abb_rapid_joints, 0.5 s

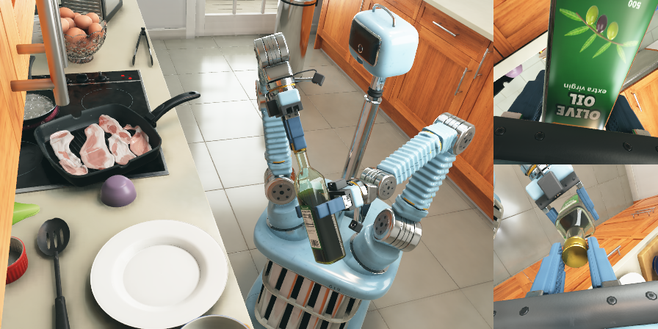R joints 62 -5 91 58 9 96 83, 363 -90 1070, 33 57 -76, 69 40 60, 31. L joints 23 -26 53 130 -17 -16 -22, 429 -8 950, 86 -50 0, 38 66 65, 66. Torso joints 232. Camera 1199 140 1670, -72 -30 -62, -45 89 10
T_ROB_R: MoveAbsJ [62.4,-5.2,91.4,58.3,9.3,96.3,83.0], vmax, fine, tool0;
T_ROB_R: g_MoveTo 31.2;
T_ROB_L: MoveAbsJ [22.8,-26.2,53.2,130.5,-16.9,-15.9,-21.6], vmax, fine, tool0;
T_ROB_L: g_MoveTo 66.1;
Set_torso [232.5];

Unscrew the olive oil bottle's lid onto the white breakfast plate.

T_ROB_R: MoveAbsJ [65.8,-2.1,100.7,58.2,3.7,96.1,21.7], vmax, fine, tool0;
T_ROB_R: g_MoveTo 21.3;
T_ROB_L: MoveAbsJ [22.6,-26.2,53.1,130.4,-17.2,-15.8,-21.8], vmax, fine, tool0;
T_ROB_L: g_MoveTo 56.1;
